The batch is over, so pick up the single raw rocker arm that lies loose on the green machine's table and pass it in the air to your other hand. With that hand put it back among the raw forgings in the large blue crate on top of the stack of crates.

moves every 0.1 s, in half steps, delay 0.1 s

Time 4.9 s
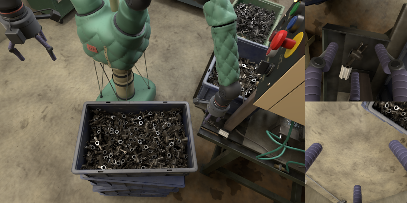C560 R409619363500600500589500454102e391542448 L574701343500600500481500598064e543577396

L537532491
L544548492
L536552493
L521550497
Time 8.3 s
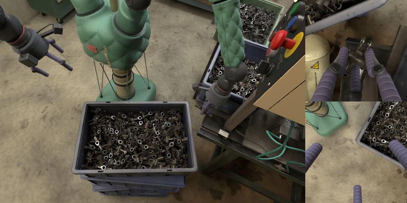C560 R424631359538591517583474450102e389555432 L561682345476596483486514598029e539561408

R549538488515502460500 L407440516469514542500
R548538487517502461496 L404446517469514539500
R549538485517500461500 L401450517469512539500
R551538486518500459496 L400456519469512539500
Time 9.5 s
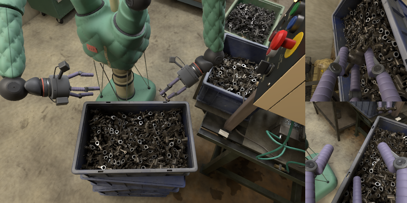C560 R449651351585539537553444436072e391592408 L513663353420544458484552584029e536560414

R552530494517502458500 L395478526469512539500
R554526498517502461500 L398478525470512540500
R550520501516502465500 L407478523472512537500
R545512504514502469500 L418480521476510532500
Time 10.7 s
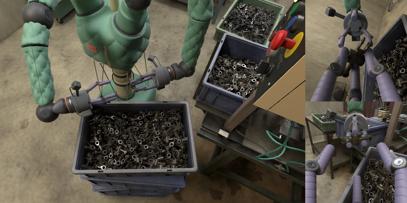C560 R463657351593500538530440426072e398612403 L485658359407500462471566570029e537573405

hold
hold
R498494506
hold
R498494506
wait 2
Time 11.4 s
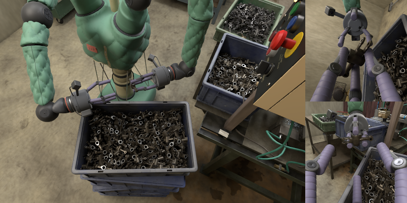C560 R463657351593500538530440426072e398612403 L485658359407500462471566570029e537573405

R502496504 L487498498
R504496505 L476498493
R508496506 L454498486
R512498508 L441496479
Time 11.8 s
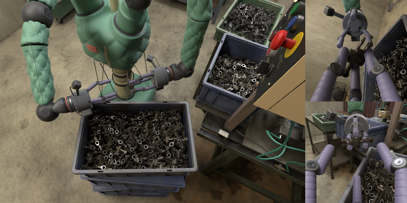C560 R464657351593500538530440426072e398611403 L482658358407500462472566570029e536573404

R513498509 L437496479
R513498509 L442496482
R512498508 L452496485
R510498507 L462496489
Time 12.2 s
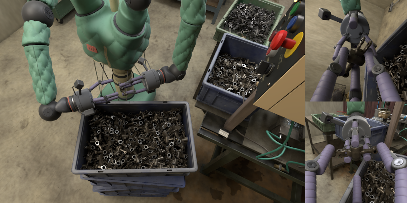C560 R466657352593500538530440426072e399611403 L472658354407500462472566570029e532573401

L474496492
L483496496
L491496499
L494498501
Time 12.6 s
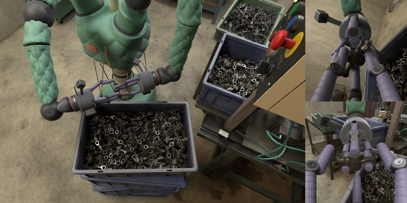C560 R467657352593500538530440426072e399611403 L469658353407500462471566570029e530573399

hold
R499496504500500500460
R498496503500500500460
R498496503500500500460
hold
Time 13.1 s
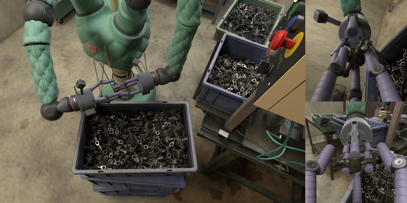C560 R467657352593500538530440426072e399611403 L469658353407500462471566570029e530573399

hold
R501496503500500500460
R501496503500500500460
R501496503500500500467
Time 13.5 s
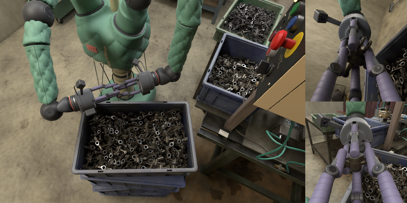C560 R467657352593500538531441426031e399611403 L469658353407500462472566570029e530573399

hold
R499496504
R499496504498500499500
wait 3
L499496502500500500533
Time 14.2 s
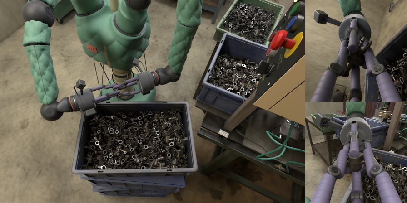C560 R467657352593500538531441426029e399611403 L469658353407500462472566570029e530573399

hold
hold
hold
hold
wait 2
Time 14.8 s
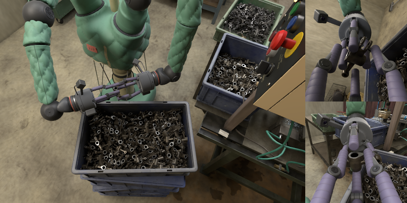C560 R467657352593500538530440426029e399611403 L469658353407500462472566570062e530573399

hold
R494496501499500502500 L505496506
R487496498497500505500 L515496510
R481502492491502513500 L534494518
R480514484486504524500 L557488527
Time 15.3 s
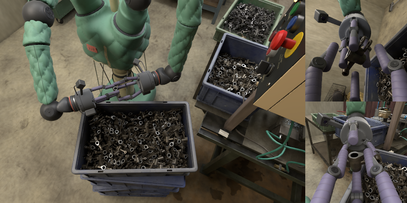C560 R466657352593502538531440426029e399610403 L470658353407500462472566570062e531573400

R485526475480506533500 L572472532
R494536469479506539500 L578452534
R503540468476506542500 L570436533
R510544468475508544500 L559428528
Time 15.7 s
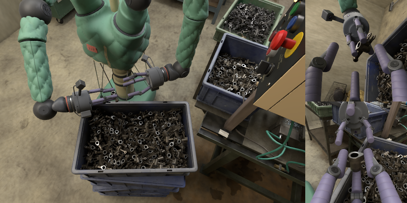C560 R464662347591522534540439432029e399607403 L481654358408500462471566570062e534568407

R513546470472508544500 L545436523
R513546470472508544500 L530450516
R514546469475508544500 L518466512
R514544469475508544500
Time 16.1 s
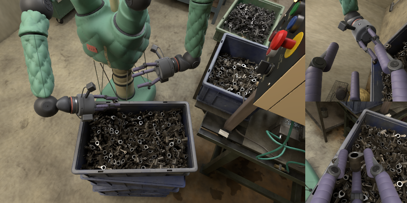C560 R466670342584547526552441438029e403602404 L489644361408501462472566570062e534561413

R514544469475508544500 L502490504
R513544470472506544500
R512544472472506544500
R512546472474506542500
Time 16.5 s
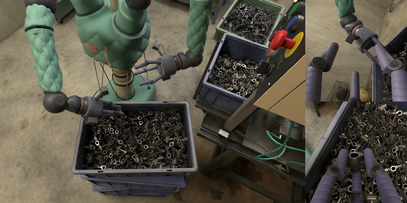C560 R469678337571569515564447444029e409598405 L489643361407500462472566570062e533561413

R511544473475508544500
R510546475475508544500
R509546477475508544500
R507548478474508542500
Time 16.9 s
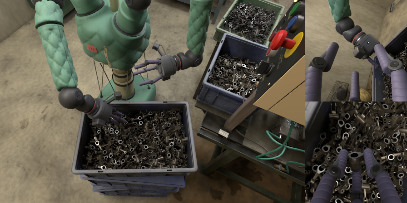C560 R470686332552585501573456448029e416595407 L489643361407500462472566570062e533561413

R506550480472508544500
R504552483472506544500
R503550485474506545500
R500552490475506544500
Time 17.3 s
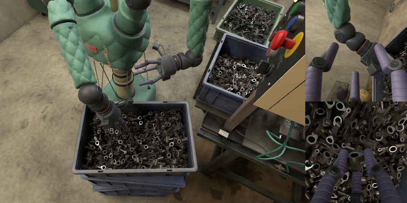C560 R471695328530595487581468451029e424596408 L489643361407500462472566570062e533561413

R500550493477506537500
R498546496482506526500
R498540499489504517500
R496532502
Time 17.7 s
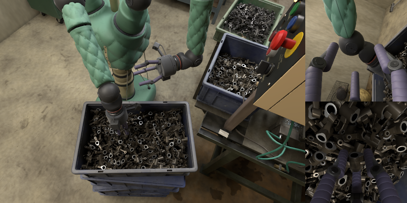C560 R472704326510596475585478451029e431601409 L490643361407500462472566570062e533561413

R498524503
R499514504
R501506503
hold
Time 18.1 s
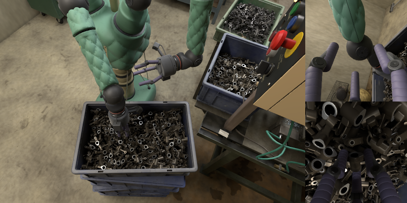C560 R471708326508596473585479451029e432603409 L489643361407500462472566570062e533561413

R500508507
hold
hold
hold
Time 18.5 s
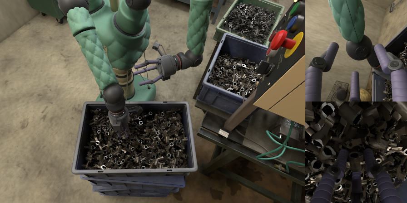C560 R472707326508596473585479451029e432603409 L489643361407500462472566570062e533561413

hold
hold
hold
R498506506502500501515
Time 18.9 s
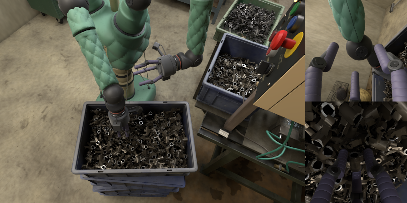C560 R472707326508596473585479451029e432603409 L489643361407500462472566570062e533561413

hold
hold
hold
hold
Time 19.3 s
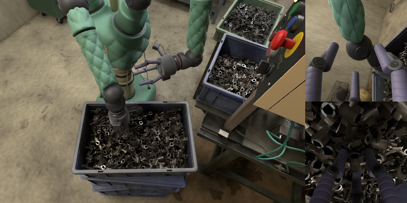C560 R471708326508596473585479451042e432603409 L489643361407500462472566570062e533561413

hold
hold
R498494506
R499484509
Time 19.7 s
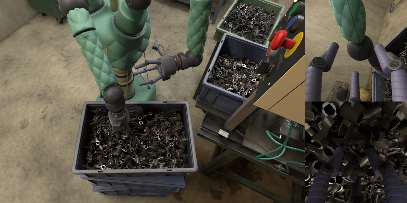C560 R471708326508596473585480451044e432603409 L489643361407500462472566570062e533561413

R495460514
R492434519500500500512
R481410524
R470394526500500500525
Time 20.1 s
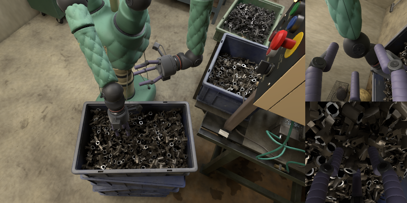C560 R471702328508596473585480451045e430595411 L490643361407500462472566570062e533561413

R463392523
R458402520501500498522
R461422515
R470444511
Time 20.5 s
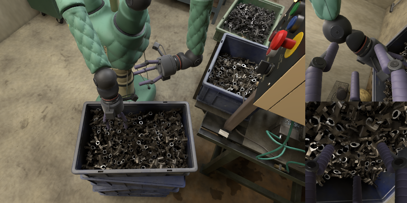C560 R465686331508596473585479451075e424581415 L489643361407500462472566570062e533561413

R482466509
R491482506
hold
hold
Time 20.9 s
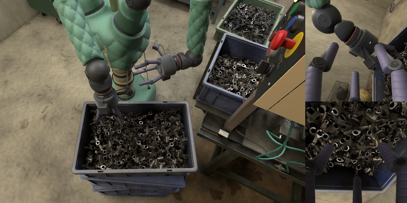C560 R462681332509596474585479451075e423578417 L489643361407500462472566570062e533561413

hold
hold
hold
hold
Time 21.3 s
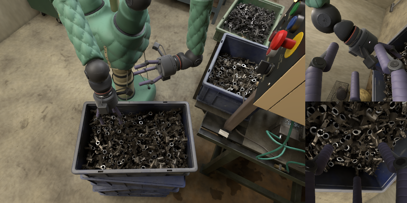C560 R462681332508596474585479451075e422578417 L489643361407500462472566570062e533561413

hold
hold
hold
hold
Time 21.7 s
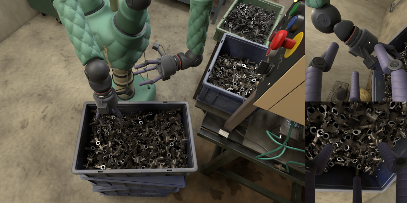C560 R462681332508596474585479451075e422578417 L489643361407500462472566570062e533561413

hold
hold
hold
hold
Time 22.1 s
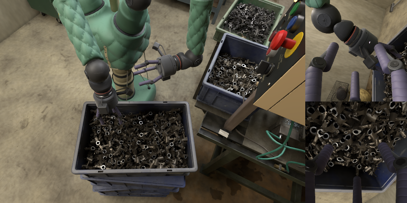C560 R462681332508596474585479451075e422578417 L489643361407500462472566570062e533561413

hold
hold
hold
hold
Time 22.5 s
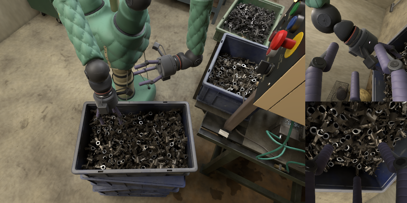C560 R462681332508596474585479451075e422578417 L489643361407500462472566570062e533561413

hold
hold
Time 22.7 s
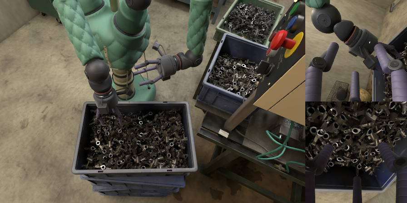C560 R462681332508596474585479451075e422578417 L489643361407500462472566570062e533561413

hold
hold
hold
hold
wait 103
done
